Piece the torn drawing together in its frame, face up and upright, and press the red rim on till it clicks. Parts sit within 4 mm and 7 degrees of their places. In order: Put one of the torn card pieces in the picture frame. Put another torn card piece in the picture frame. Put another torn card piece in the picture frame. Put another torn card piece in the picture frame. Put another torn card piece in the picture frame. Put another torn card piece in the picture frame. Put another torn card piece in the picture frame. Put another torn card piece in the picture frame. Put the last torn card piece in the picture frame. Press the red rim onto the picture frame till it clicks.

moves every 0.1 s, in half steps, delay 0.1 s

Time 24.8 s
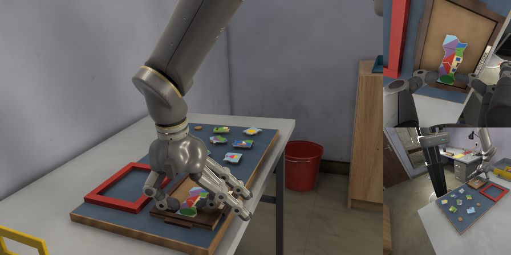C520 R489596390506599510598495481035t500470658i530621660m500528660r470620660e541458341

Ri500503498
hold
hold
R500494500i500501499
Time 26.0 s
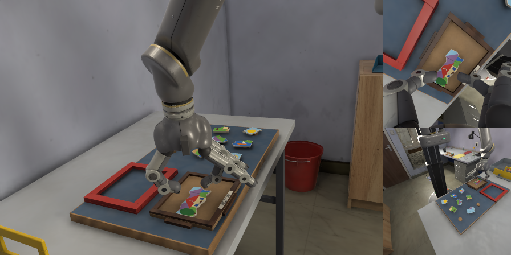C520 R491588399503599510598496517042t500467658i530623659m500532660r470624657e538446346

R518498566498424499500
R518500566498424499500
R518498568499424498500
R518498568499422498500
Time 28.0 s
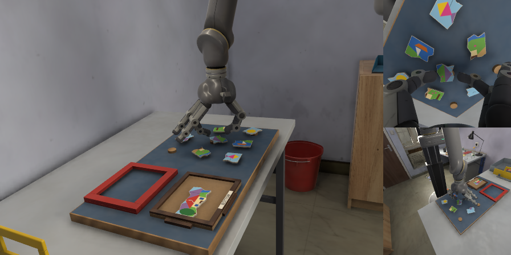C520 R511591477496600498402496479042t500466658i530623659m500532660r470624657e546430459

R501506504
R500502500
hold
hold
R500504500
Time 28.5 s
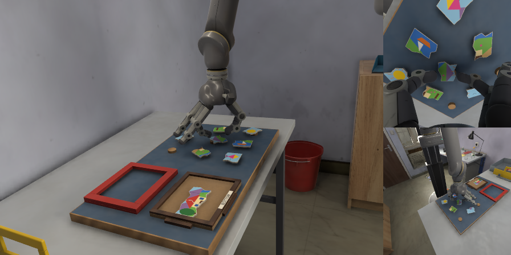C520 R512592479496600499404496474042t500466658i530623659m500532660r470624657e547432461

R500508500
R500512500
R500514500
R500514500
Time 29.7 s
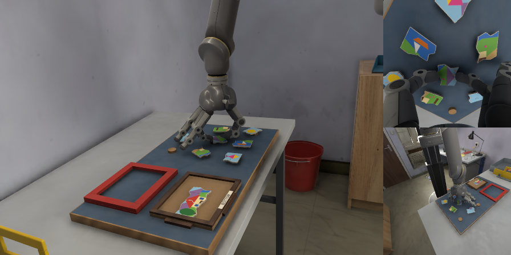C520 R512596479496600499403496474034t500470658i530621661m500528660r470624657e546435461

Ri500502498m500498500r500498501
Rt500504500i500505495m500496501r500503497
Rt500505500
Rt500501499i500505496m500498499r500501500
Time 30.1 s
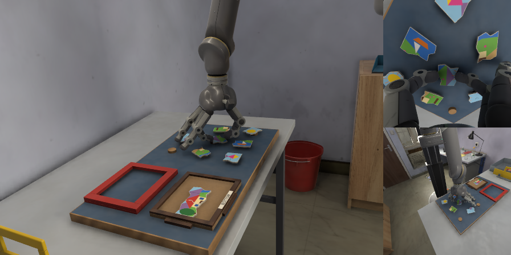C520 R512596479496600499403496474033t500470658i530619662m500527660r470622659e546435461

Ri500503498r500498502
R500496500i500501499r500495505
R500488500i500499501r500494505
R501480496
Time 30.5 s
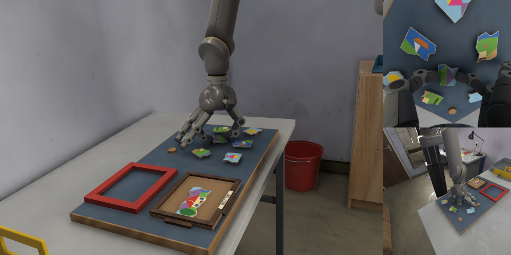C520 R512596479496600499403496474033t500470658i530621660m500527660r470622659e546435461

R501474490500502500500i500498502
R494470471500508500500i500499501r500498502
R490472449500516500500
R483482420500526500500
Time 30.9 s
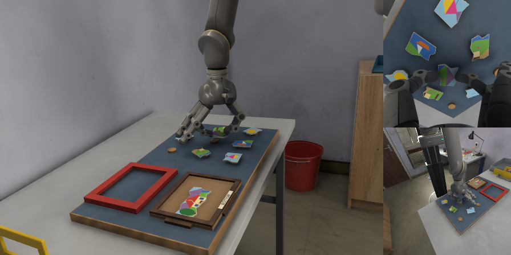C520 R511591476495600499403495477033t500470658i530620662m500527660r470618663e546430458

R479490398500532500500r500502498
R478496381500536500500
R478498375500538500500
R476500372500540500500
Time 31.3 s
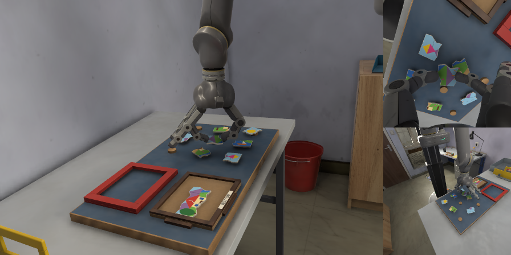C520 R507588455495600500400495500033t500470658i530620661m500527660r470616664e538425442

R476500374501540498500
R476504381499536498500
R480508390498532499500
R486514413500526500500
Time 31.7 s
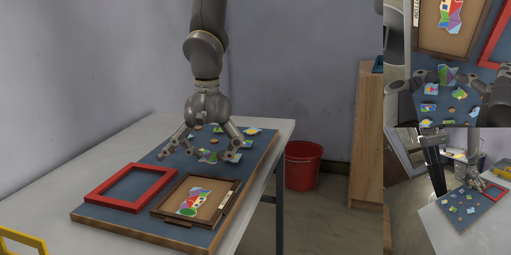C520 R502588427496600501405496530033t500470658i530620662m500527660r470615665e529424417

R489516437500520500500
R492518464499512502500
R496516486
R501512498
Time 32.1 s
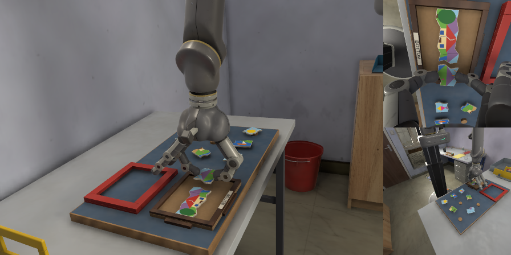C520 R499592412496600502411495545033t500470658i530620662m500527660r470615665e527427403

R500508500
R500504500500500500500
hold
hold
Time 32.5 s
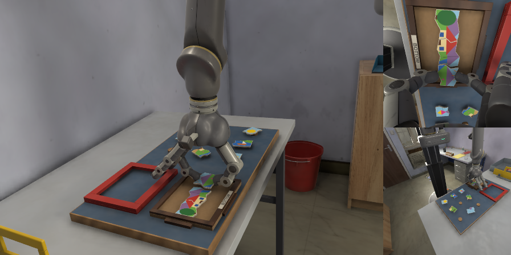C520 R499594412496600502411495545033t500470658i530620662m500527660r470615665e526429403

R501502502499496504500
R501506502498492508500
R501510502498494508500t500501500
R500510500
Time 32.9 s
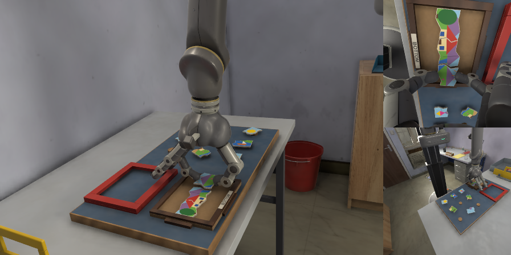C520 R499594412493600501410493543033t500470658i530620662m500527660r470615665e526429407

R499506498
hold
hold
hold
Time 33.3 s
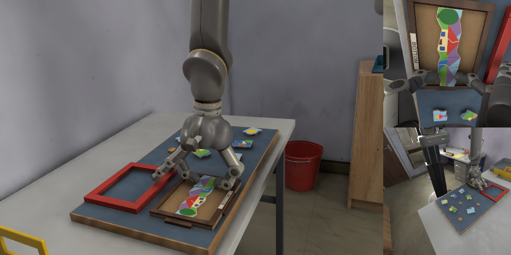C520 R499596412491600500410492542033t500470658i530620662m500527660r470615665e526430409

R501502502491500504500
R503502505483500508500
R502500507
hold
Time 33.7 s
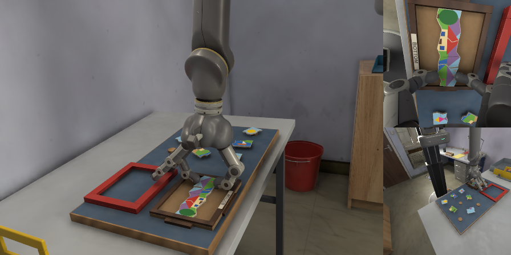C520 R499596412489599495410492542033t500470658i530620662m500527660r470615665e527430420

hold
Rr500504496
hold
R502500501498498499500
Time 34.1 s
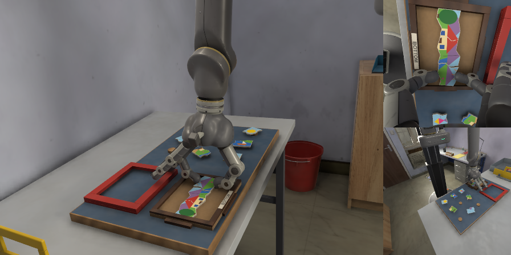C520 R499596413488599493410492543033t500470658i530620662m500526660r470616665e528431423

R501502498500496500500i500500499
R501502498
hold
hold
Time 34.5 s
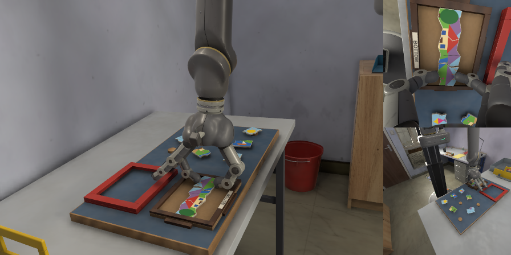C520 R499596413488599493409492541033t500470658i530617664m500527660r470615665e528431423

R501500498500496500500
R501500496500494500500
hold
hold
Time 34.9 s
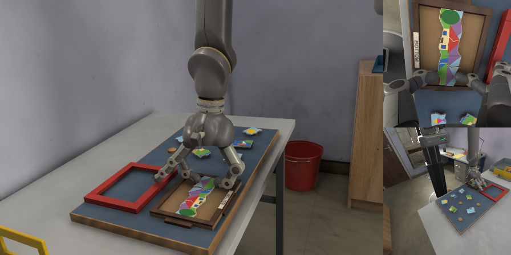C520 R499596412488599493408492539033t500470658i530614666m500527660r470615665e528430423

R502502501
hold
Ri500505496r500506496
Ri500502499m500499500r500502499
Rt500499500i500501500m500501500r500499501
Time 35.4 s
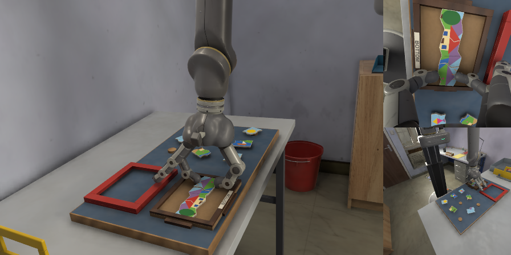C520 R500596412488599493408492539033t500470658i530615665m500527660r470618663e528430423

Rt500497500m500502500
R500502500500500500500t500496500i500499501m500503500
hold
hold
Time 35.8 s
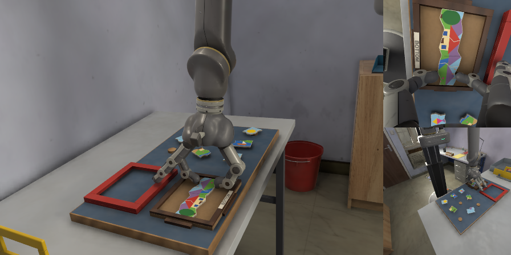C520 R499596412488599493408492539037t500469658i530615666m500529660r470616665e528431423

Rt500497501r500499501
Rr500498501
Rt500497501
Rt500497501r500497502
Rt500497501r500498502
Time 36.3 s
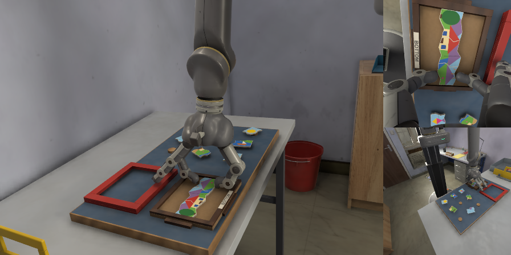C520 R499596412488599493408492539039t500468658i530615666m500530660r470615665e528430422

hold
Rt500497501r500497502
R502498499
R502492499t500497501r500497502
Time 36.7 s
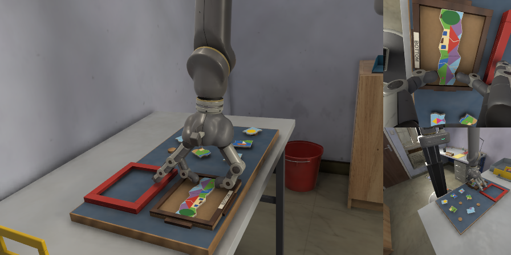C520 R499595412488599493408492539040t500467658i530615666m500530660r470615665e528430422

R501482502
R499474510500502500500t500499500i500502498m500503500r500501500
R494472527501506498500i500506495r500508494
R488474549501508498500i500508494r500509492
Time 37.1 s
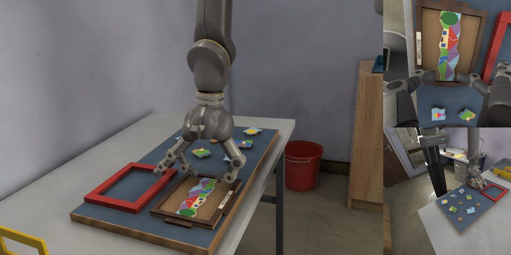C520 R500591414488599493409492540043t500465659i530615665m500531660r470614666e529427422

R485484575503512497500i500507494r500506495
R480490596503518497500i500504496r500505496
R477496610503520497500i500503497
R477500616503522497500i500505496r500505495
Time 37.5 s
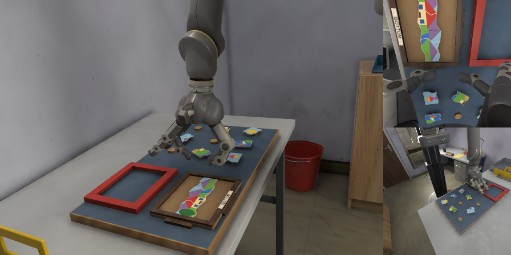C520 R496588431490599496413493550045t500465658i530620661m500533660r470621661e531425427

R476500620503522497500e498522522
R476500618504522495500e495528517
R474500618504522495500i500501499e496534522
R476502618503520497500
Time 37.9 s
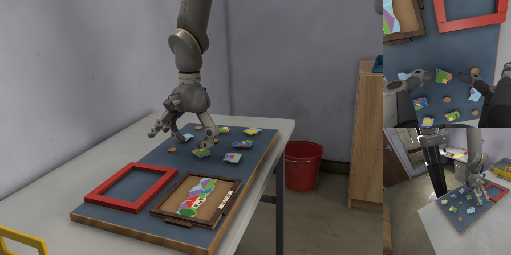C520 R490588457493600499423495563045t500465658i530625657m500533660r470624657e531429433

R476504612505520497500
R481510603505518497500
R483516580503514497500
R487518559502510499500
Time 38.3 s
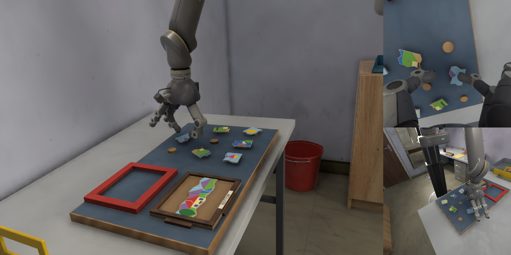C520 R485590481497600502432496574045t500465658i530625657m500533660r470624657e531440439

R492514533502506501500
R499510512
R499504502
R500502500
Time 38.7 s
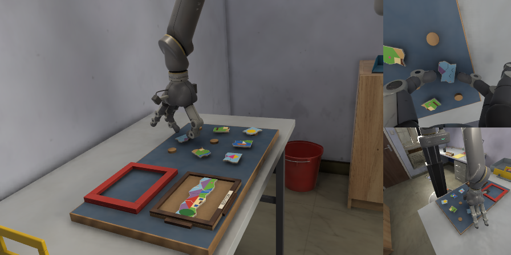C520 R484593488497600503435496576045t500465658i530625657m500533660r470624657e530447442

hold
hold
R500504500
R500508500
R501512498
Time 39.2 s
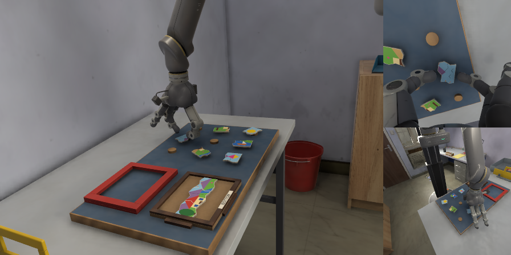C520 R484593488497600503435496576045t500465658i530625657m500533660r470624657e530447442

R500514500
R500512500
R500510500t500502500m500497500
Rt500503500
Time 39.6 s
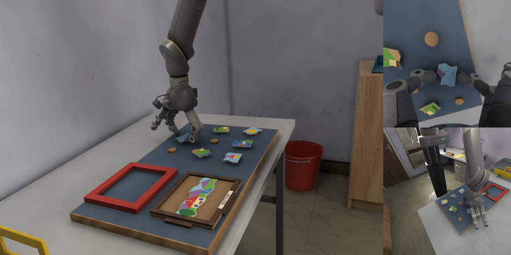C520 R484596488497600503435496576045t500465658i530625657m500533660r470624657e530449442

hold
R500500500t500503499i500499501m500498499r500499501
Rt500504500i500500499m500497500r500501500
Rt500502499i500498501m500498499r500498502
Rt500503500i500501499m500498500r500501500
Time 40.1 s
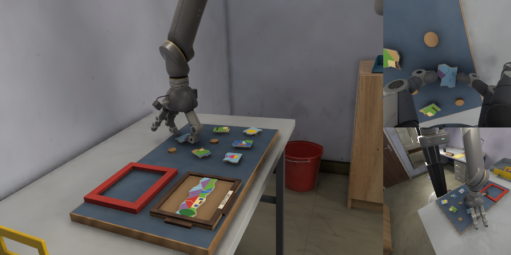C520 R484597488497600503435496576037t500468658i530624658m500529660r470624657e530450442

Rt500500499i500499501r500498502
Ri500497503m500498500r500496503
Rt500501499i500495505
Rt500501500i500494505
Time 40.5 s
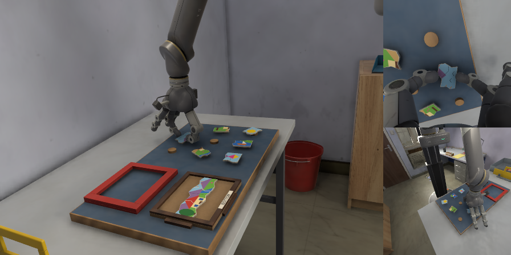C520 R484596488497600503435496576035t500469658i530623658m500528660r470622660e530450442

R500496500m500498499r500502498
R500488500i500498501r500504497
R501478496i500498501
R501472490
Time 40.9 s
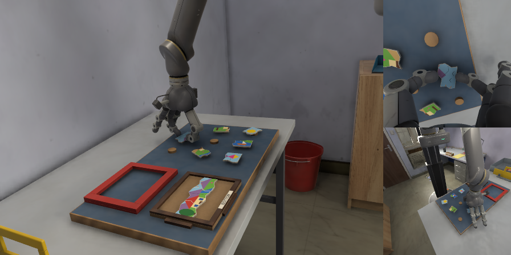C520 R484595488497600503435496576035t500469658i530617663m500528660r470615665e530449442

R500472471500496500500
R500474448501492498500
R501480419501488498500
R499488394500486500500
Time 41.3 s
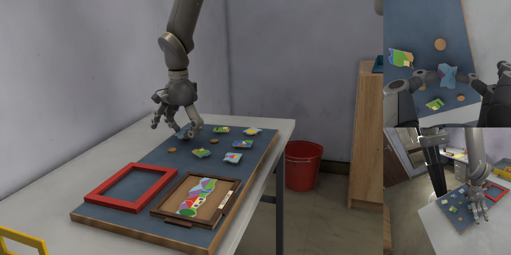C520 R484590481497600503433496574035t500469658i530615664m500528660r470619662e530442438

R501496380500482500500
R501500373500480500500
R500500369499482498500
R500500369499482498500
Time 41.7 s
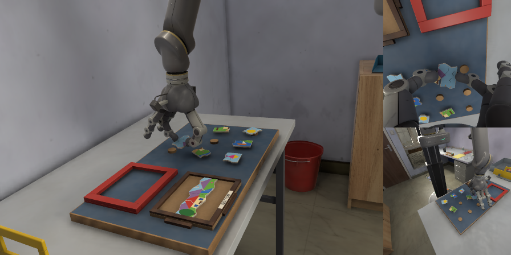C520 R484588456496600503424495565035t500469658i530615664m500528660r470619662e528433425

R500500369500480500500
R504500372500482500500
R502504378498482499500
R501508388498484499500
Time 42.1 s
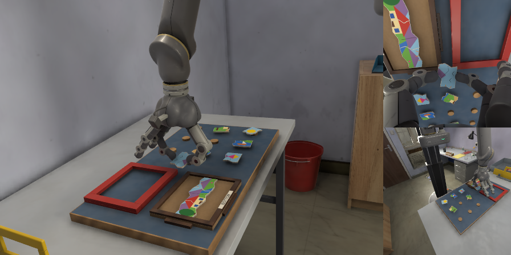C520 R485588427496600503416495553035t500469658i530615664m500528660r470619662e526430408

R501514411499488498500
R500516435500490500500
R500518465500494500500
R500516485
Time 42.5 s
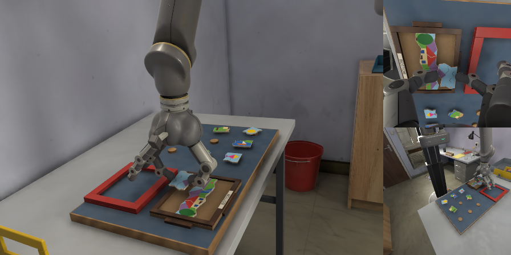C520 R485591407496600502410496544035t500469658i530615664m500528660r470619662e525431395

R499512496
R500508500
hold
hold
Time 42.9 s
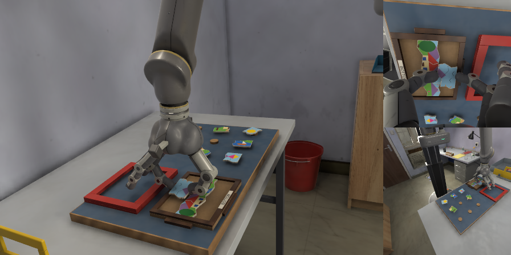C520 R485594405497600502410496544035t500469658i530615664m500528660r470619662e525434394

hold
R500502500488498507500e500496552
R500504500478496512500
R501504504483496510500
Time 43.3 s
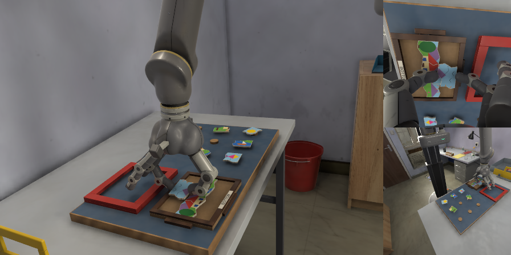C520 R485594404495600498410496543035t500469658i530615664m500528660r470619662e525433398

R499504502
Ri500501500
R499502498
hold
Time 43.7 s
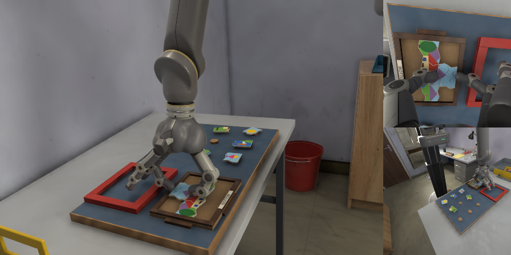C520 R485595404491599491409496542035t500469658i530616664m500528660r470619662e525433410

R501500502
Ri500500499
Ri500500499m500499500
Rt500499500i500501500m500501500
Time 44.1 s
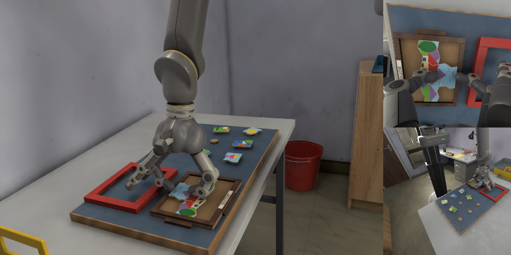C520 R485595404491599491409496542035t500469658i530616664m500528660r470619662e525434410

Rt500498500m500502500
Rt500496500m500503500
Rt500497500i500503498m500503500r500502498
Ri500505496r500504497
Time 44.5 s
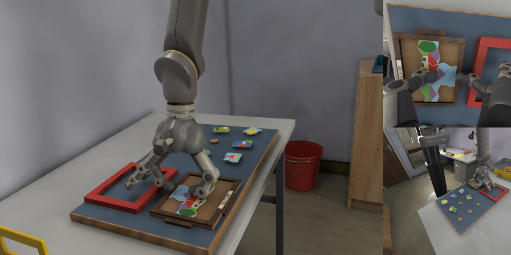C520 R485595404491599491409496542038t500468658i530617663m500529660r470619662e525434410

hold
Ri500503497
Ri500503497r500503498
Ri500503497r500502498
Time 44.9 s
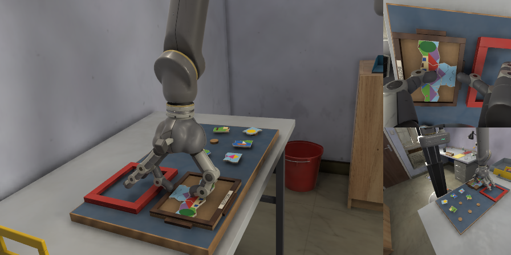C520 R485595404491599491409496542042t500466658i530622660m500531660r470622659e525434410

Ri500505496
Rr500501499
Ri500503497r500503497
R500496500
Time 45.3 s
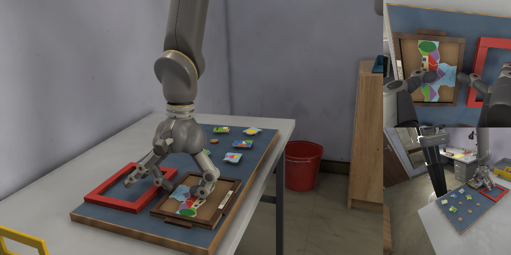C520 R485595404491599491409496542042t500466658i530624658m500531660r470622660e525434410

R500490500
R502482501500502500500r500504496
R503478503500506500500
R508476509500518500500
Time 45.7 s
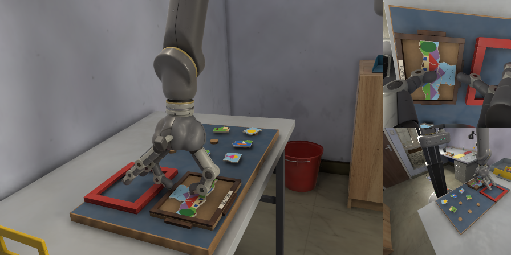C520 R485593404491599491410496543042t500466658i530624657m500531660r470622659e525432410

R512476516502534499500
R522484525502554499500
R528490531502570499500
R533496537501582496500
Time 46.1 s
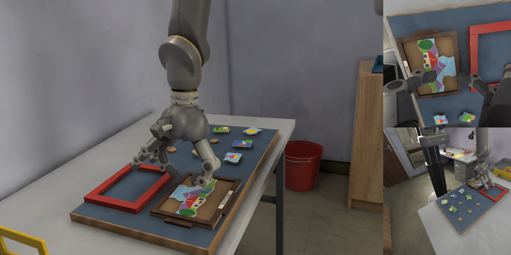C520 R488588408489599494424495564042t500466658i530625657m500531660r470622659e527426407

R535498539501588496500
R535500539501590496500
R535500539501590496500
R534500541501588496500
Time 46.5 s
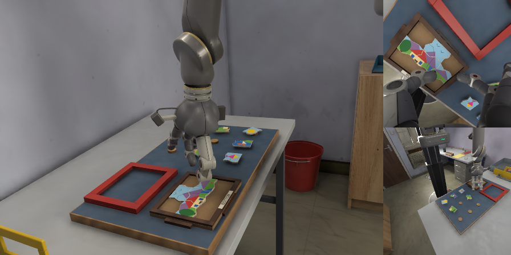C520 R495588416491600502479496598042t500466658i530625657m500531660r470622659e528424403

R534500541501588496500
R534500541499590496500e495522438
R534500541499590496500e493526444
R534502541499588496500e494524463
